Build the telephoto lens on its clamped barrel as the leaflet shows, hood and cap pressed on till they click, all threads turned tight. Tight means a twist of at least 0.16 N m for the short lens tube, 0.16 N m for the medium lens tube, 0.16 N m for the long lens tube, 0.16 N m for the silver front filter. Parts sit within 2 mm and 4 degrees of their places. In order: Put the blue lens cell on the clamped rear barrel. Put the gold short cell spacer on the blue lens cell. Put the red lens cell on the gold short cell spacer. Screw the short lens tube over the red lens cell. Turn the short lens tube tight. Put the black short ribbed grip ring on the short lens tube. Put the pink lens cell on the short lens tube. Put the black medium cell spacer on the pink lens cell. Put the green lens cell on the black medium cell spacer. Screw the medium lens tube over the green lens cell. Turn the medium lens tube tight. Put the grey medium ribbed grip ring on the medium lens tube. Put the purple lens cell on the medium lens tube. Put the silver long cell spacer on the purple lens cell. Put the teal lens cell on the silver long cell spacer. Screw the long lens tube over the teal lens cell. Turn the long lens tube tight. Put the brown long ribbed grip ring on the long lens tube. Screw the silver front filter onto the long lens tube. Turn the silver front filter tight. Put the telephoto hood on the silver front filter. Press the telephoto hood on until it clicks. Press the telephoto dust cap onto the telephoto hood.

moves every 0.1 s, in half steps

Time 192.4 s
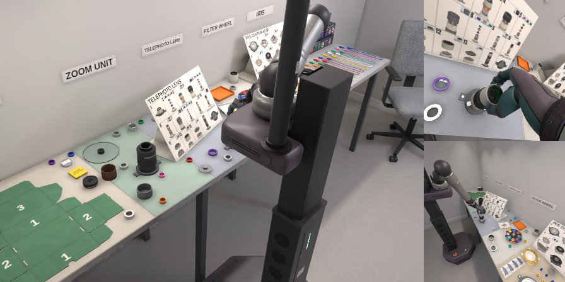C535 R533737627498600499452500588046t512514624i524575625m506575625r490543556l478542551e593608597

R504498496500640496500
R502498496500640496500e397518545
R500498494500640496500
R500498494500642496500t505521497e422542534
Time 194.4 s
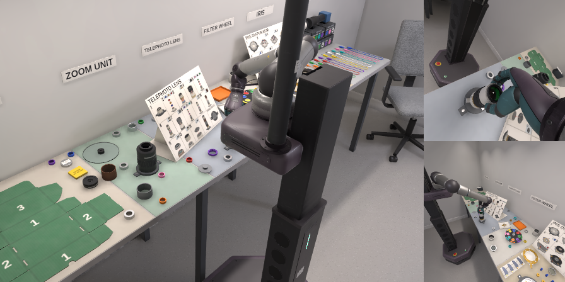C535 R534737626501600500465500406046t515515624i524576625m506576625r490543556l478542551e591638603

R500500498500642502500
R500498498500642502500
R500498498500642500500
R500498498502642500500
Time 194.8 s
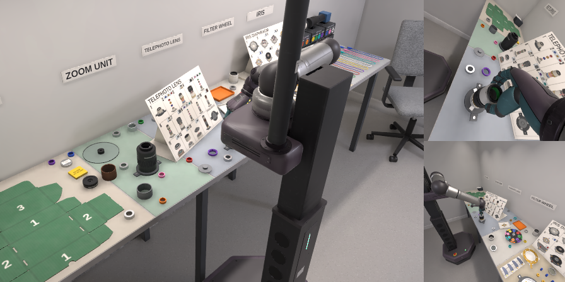C535 R534737626501600499408501460046t515516624i524576625m506576625r490543556l478542551e608636592

R500500498502644500500
R500500496502642502500
R500500496502638502500
R500498496502610502500
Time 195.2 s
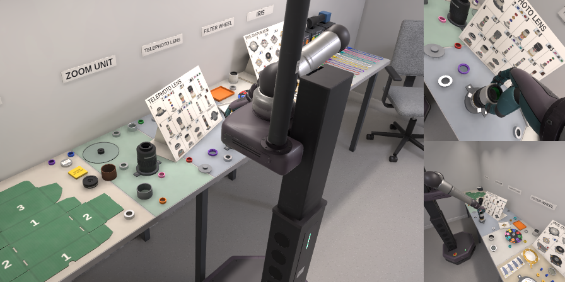C535 R534737626500600498407501537046t514516624i524576625m506576625r490543556l478542551e612622588

R500498496504568500500
hold
R500498496
hold
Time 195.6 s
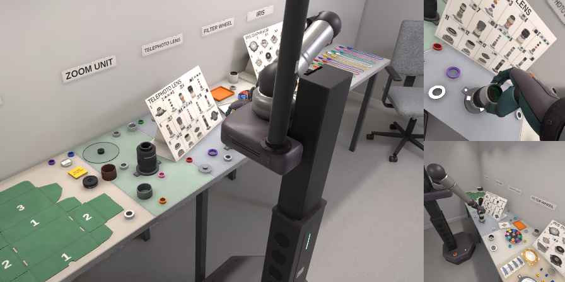C535 R534737626500600499417500556046t515516624i524577626m506577625r490543556l478542551e603612592

hold
R498498496502500500500t502513498i499493499m500494499
Rt500504500i500498500m500498500
R498498496502498500500t500499500i500501500m500501500e492496504
R498498498500492500500t500496500i500503500m500503500
